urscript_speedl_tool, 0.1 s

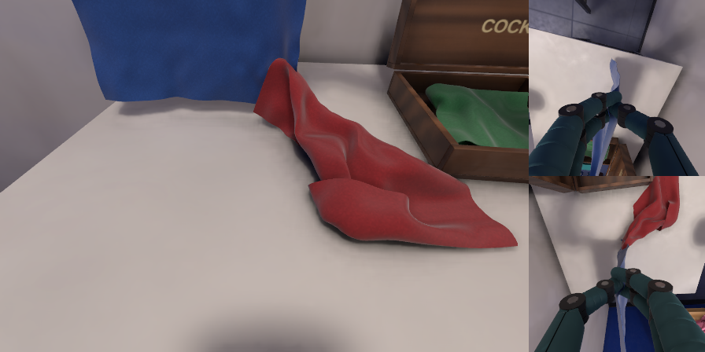R 46 -113 324, -10 99 6, -15 5 -99, 0, tips 0 0 144, 12 1 146, -12 6 147. L -206 -114 354, 10 99 4, -7 -3 100, 0, tips 0 -2 143, 12 -2 145, -12 -5 148. Base. Head 6 41. Camera 183, 0 66 75, 100 0 0

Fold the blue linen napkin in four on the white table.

speedl(in_tool([0.009, 0.025, 0.012, -0.09, 0.09, -0.03]), a=5) # right
rq_move(255) # right
set_thumb([0.000, 0.000, 0.000]) # right
set_index([0.000, 0.000, 0.000]) # right
set_middle([0.000, 0.000, 0.000]) # right
speedl(in_tool([-0.002, -0.026, 0.014, 0.09, 0.03, 0.03]), a=5) # left
rq_move(255) # left
set_thumb([0.000, 0.000, 0.000]) # left
set_index([0.000, 0.000, 0.000]) # left
set_middle([0.000, 0.000, 0.000]) # left
set_base([0.000, 0.000, 0.00])
set_head([0.00, 0.00])
